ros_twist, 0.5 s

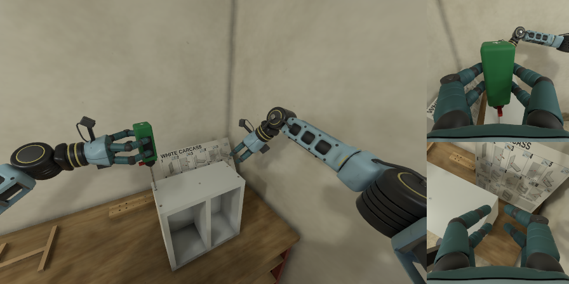R 690 -105 349, 35 51 -79, 83 -56 0, 20, tips 18 -18 131, 19 18 131, -19 18 131, -19 -19 131. L 551 188 474, 45 -89 -3, -89 -45 -2, 35, tips 19 24 129, 19 -27 131, -19 -26 131, -19 25 131. Base. Head -1 27. Camera 142 -2 682, 89 -1 -45, -1 -100 0

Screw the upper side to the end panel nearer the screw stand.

right_twist: {linear: {x: -0.001, y: 0.000, z: 0.000}, angular: {x: 0.00, y: 0.00, z: 0.00}}
right_gripper: {position: 0.019}
right_thumb: {thumb_x: 0.000, thumb_y: 0.000, thumb_z: 0.000}
right_index: {index_x: 0.000, index_y: 0.000, index_z: 0.000}
right_middle: {middle_x: 0.000, middle_y: 0.000, middle_z: 0.000}
right_ring: {ring_x: 0.000, ring_y: 0.000, ring_z: 0.000}
left_twist: {linear: {x: 0.001, y: 0.000, z: -0.004}, angular: {x: 0.00, y: 0.00, z: 0.00}}
left_gripper: {position: 0.020}
left_thumb: {thumb_x: 0.000, thumb_y: 0.000, thumb_z: 0.000}
left_index: {index_x: 0.000, index_y: 0.000, index_z: 0.000}
left_middle: {middle_x: 0.000, middle_y: 0.000, middle_z: 0.000}
left_ring: {ring_x: 0.000, ring_y: 0.000, ring_z: 0.000}
cmd_vel: {linear: {x: 0.000, y: 0.000}, angular: {z: 0.000}}
head: {pan: 0.00, tilt: 0.00}
